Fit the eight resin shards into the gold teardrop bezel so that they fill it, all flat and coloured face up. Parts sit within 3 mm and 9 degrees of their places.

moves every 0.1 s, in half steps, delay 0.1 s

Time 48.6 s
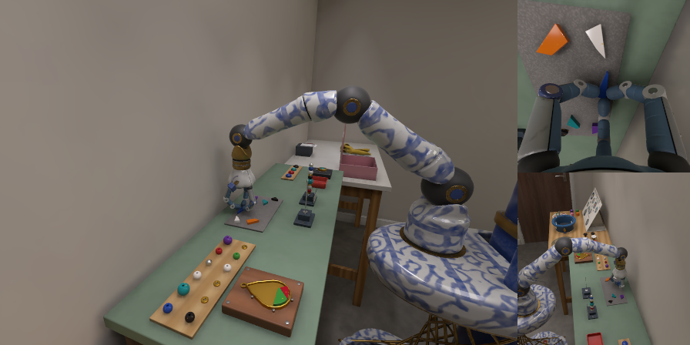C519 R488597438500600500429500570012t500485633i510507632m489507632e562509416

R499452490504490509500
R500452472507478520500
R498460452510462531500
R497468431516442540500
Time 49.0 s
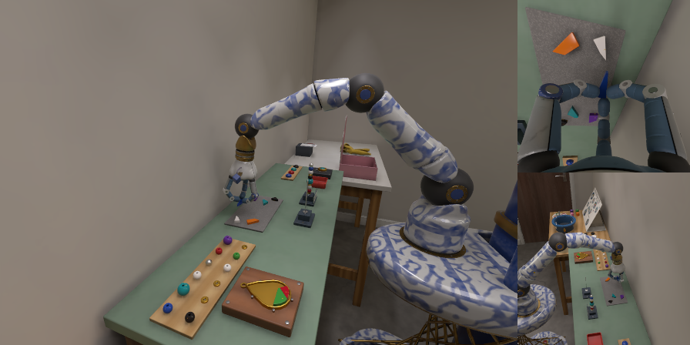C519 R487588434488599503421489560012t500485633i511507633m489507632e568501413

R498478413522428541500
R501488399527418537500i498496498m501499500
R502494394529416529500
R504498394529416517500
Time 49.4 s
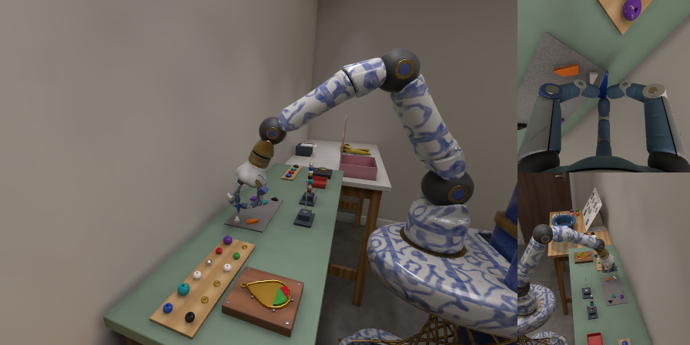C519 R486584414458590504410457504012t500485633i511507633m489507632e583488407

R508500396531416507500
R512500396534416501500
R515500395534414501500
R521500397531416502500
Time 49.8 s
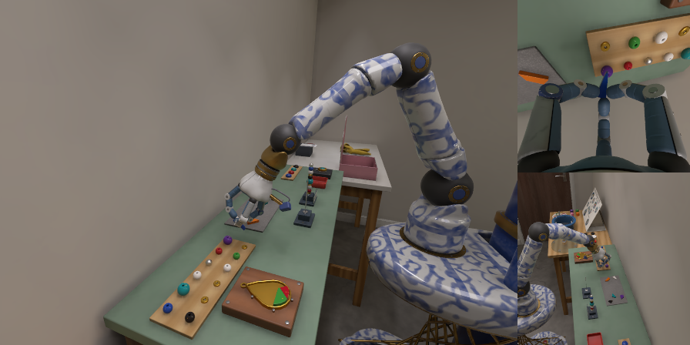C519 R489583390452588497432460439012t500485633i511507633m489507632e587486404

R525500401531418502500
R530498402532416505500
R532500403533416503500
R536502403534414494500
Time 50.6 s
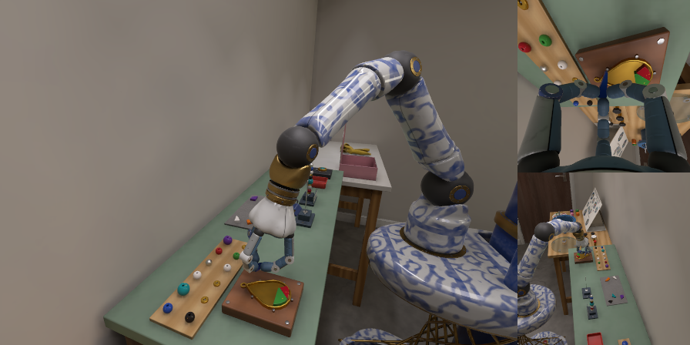C519 R504584347477597490547502412012t500485633i512507633m488506632e580491400

R525520454521454468500i497496497m503499498
R516522472513470478500t500503499i497496498m502500499
R507522488507486488500t500502499i498497498
hold
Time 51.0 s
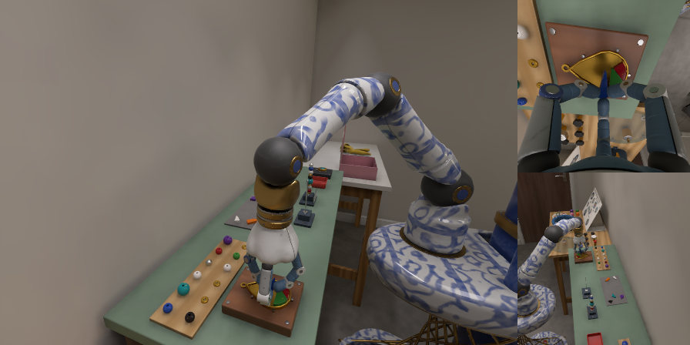C519 R509589339499600500573501431012t500486632i512507633m489506632e567502392

R501504498
hold
hold
hold
R499500502500504500500
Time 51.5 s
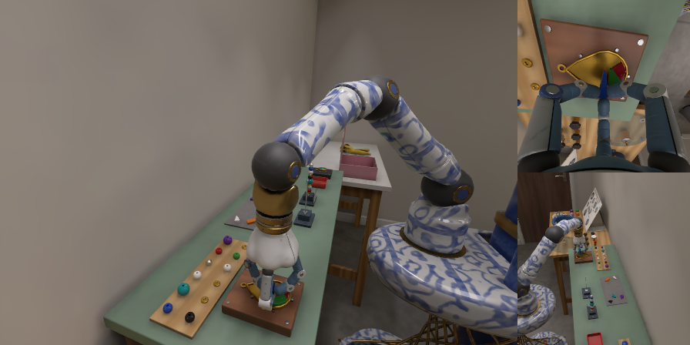C519 R509590338500600500573500432012t500486632i513507633m489506632e566504391

R499500502500512500500
R499502502500518500500
R499502502500520500500
R499502502500516500500
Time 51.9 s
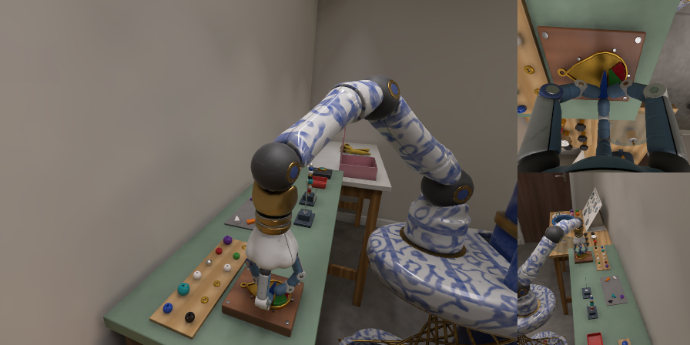C519 R509590339500600500566500425012t500486632i513507633m489506632e566504391

R500506500
R501506498
R502504497
R504504498
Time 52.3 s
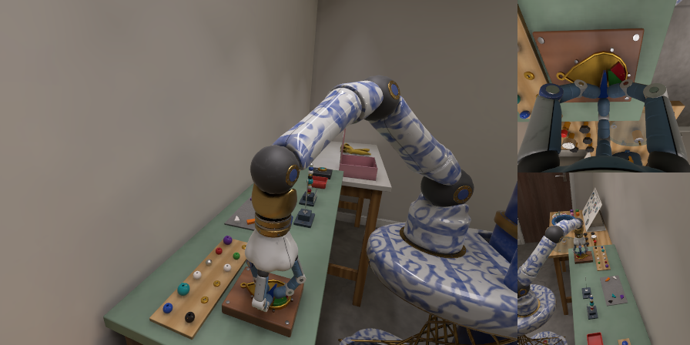C519 R509592338500600500562500421012t500486632i513507633m489506632e566504390

R503504499i497497497m500499499
hold
R500502500
R500504500
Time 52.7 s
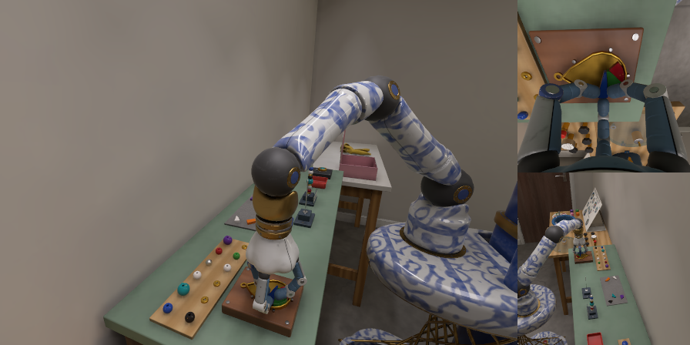C519 R509592338500600500562500421012t500485632i512507633m488506632e566504390

R500506500
R500506500
R500498500
R500498500
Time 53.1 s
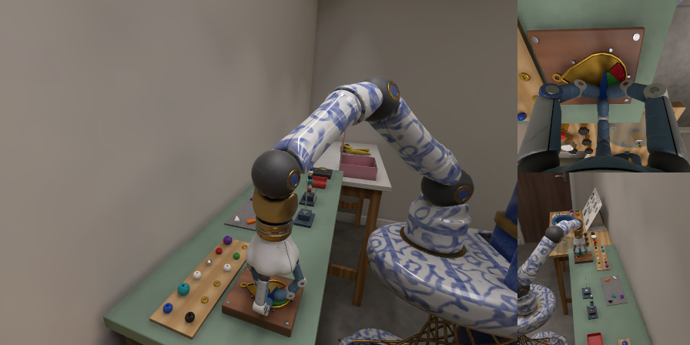C519 R509593338500600500562500421012t500485633i512507632m488506632e565504390

hold
hold
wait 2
R500498500i498498500
R500496500t500501500i499499500
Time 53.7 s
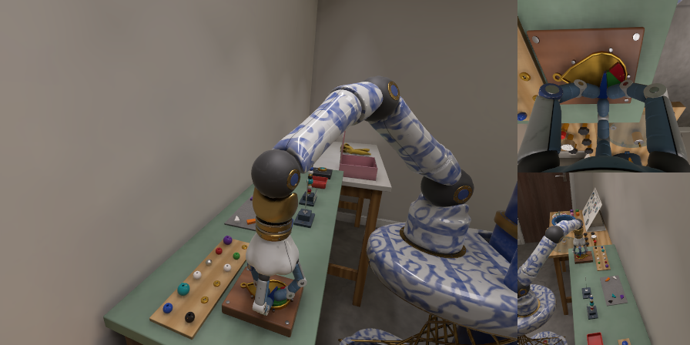C519 R509593338500600500562500421012t500485633i512507632m488506632e565504390

R500494500t500499500i501500500m499500500
R500490500t500498500i501501499m499501500
R500482500t500497500i502501499m498501500
R502474501t500496500i504503500m496503500
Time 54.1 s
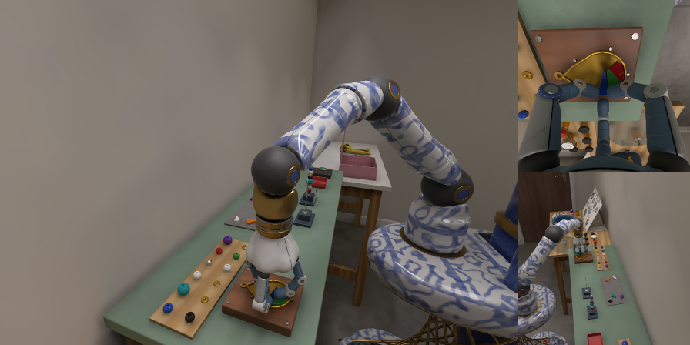C519 R509591338500600500562500421014t500484633i513507632m487506632e566504390

R500474500m496503501
R500480500i503502501
R500490500
R500496500
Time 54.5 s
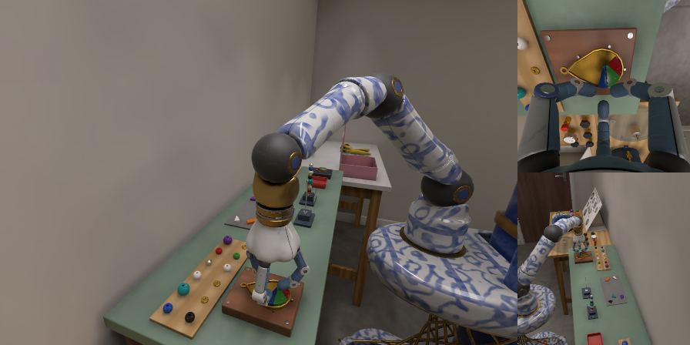C519 R509586338500600500562500421022t500480633i516509632m483509632e567502390

hold
hold
R499488506498502503500t500496500i504502500m496502500
R495476513494504510500
R489474531488508521500m497502500
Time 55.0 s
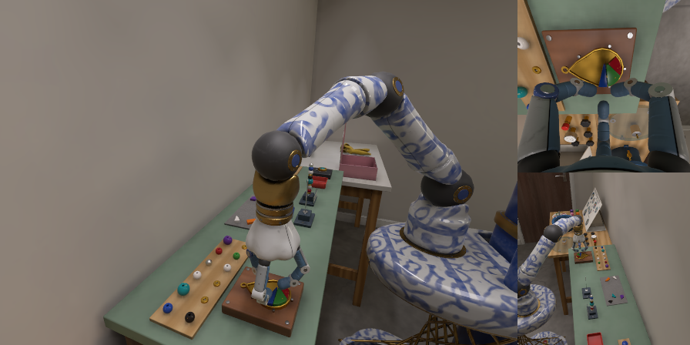C519 R509585338499600500561501421025t500480633i517510633m482510633e568501391

R481480552484514532500i501501500
R475484578481522540500
R470488598480528542500
R466494613484530535500
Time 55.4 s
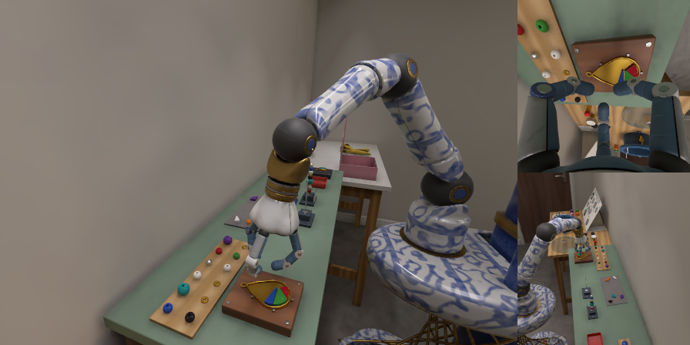C519 R504581349476597490552504415031t500476633i520512633m480512633e580490400

R468498618489532526500
R474498619494534515500
R479498622496534502500
R485502624497534489500
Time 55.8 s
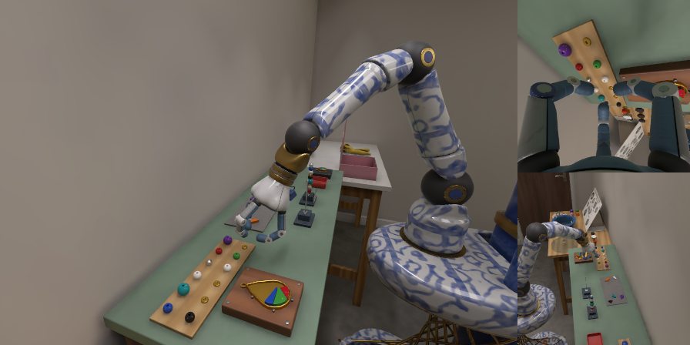C519 R497580375455589490529504404031t500476633i520512633m480512633e591484407

R489506621500534477500
R494514617501532463500
R497522607500530456500
R501532589499524455500
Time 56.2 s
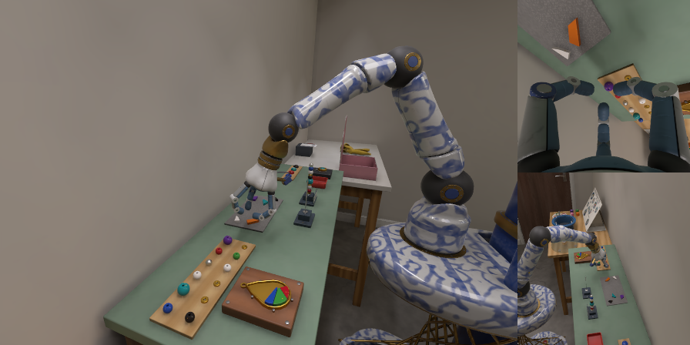C519 R495581402469595499504500400031t500476633i520512633m479512633e587487415

R504536565498518460500
R501540538498512471500
R501540519500506484500
R501524505
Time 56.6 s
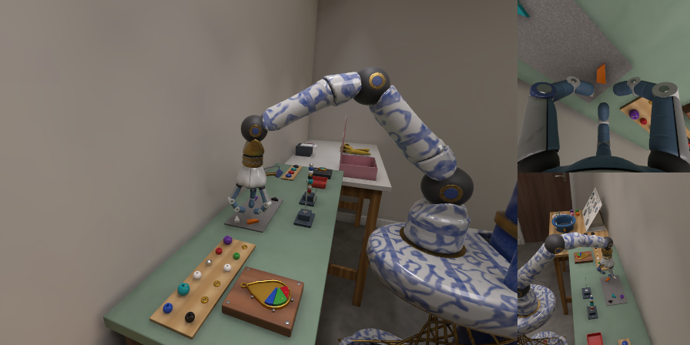C519 R496589417498600500489500401031t500476633i520512633m479512633e573498422

R501508498
hold
hold
hold
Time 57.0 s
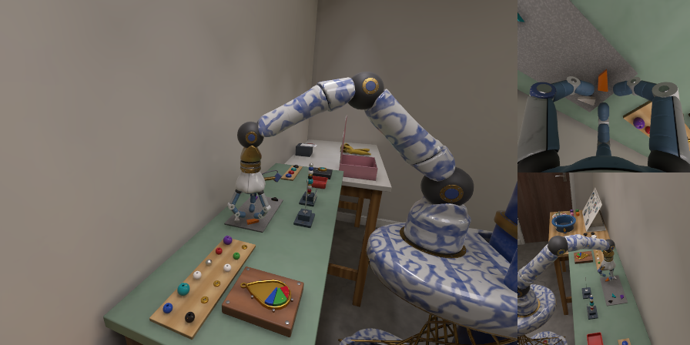C519 R496593417500600500488500401031t500476633i520512633m479512633e571500422

R499506502t500503500i498499500m503499500
R499514502t500503499i498498499m503499499
R499518502t500502500i498499500m502499500
R500518500t500501499i498499499m502499499
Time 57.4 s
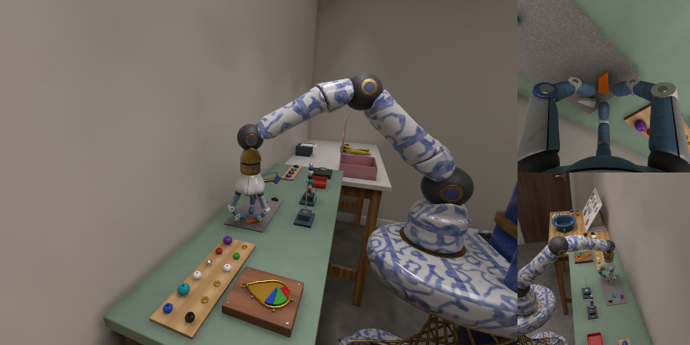C519 R496595418500600500488500401027t500479632i519511632m482511632e571500422

R500516500t500502499i497498498m503498498
R500512500t500499500i499499500m501499500
R502506501t500500501i501500501m499500501
hold
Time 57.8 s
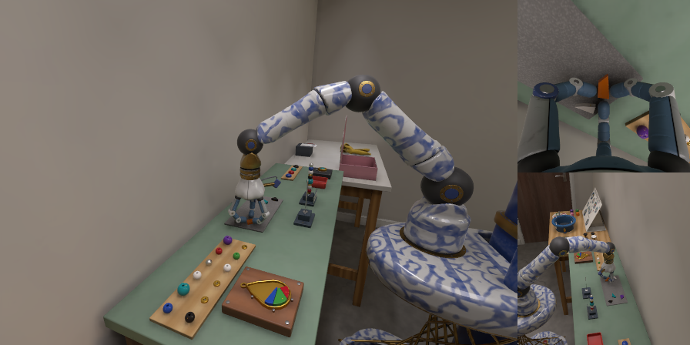C519 R496598418500600500489500401024t500479632i517509631m483510632e570502422

Ri501501501
hold
Rt500503500i498499500m502499500
Rt500505500i496498500m504498500
Rt500505500m504498500
Rt500504500i496498500m504498500
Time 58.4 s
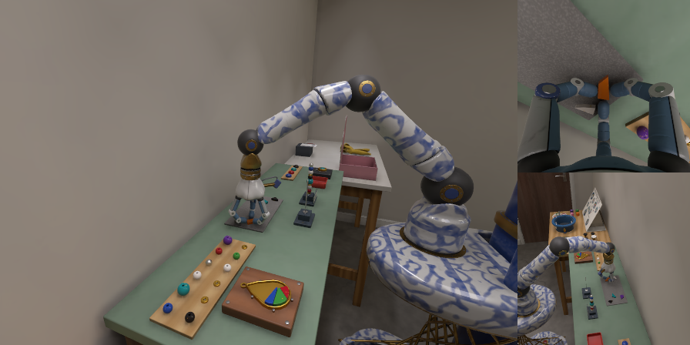C519 R496598418500600500489500401021t500482633i516509633m484509632e570502422

Rt500501500i498499500m504498500
Rt500501499i497498498m502499498
Rt500502498i496497497m503498497
Rt500502498i497497497m501499498
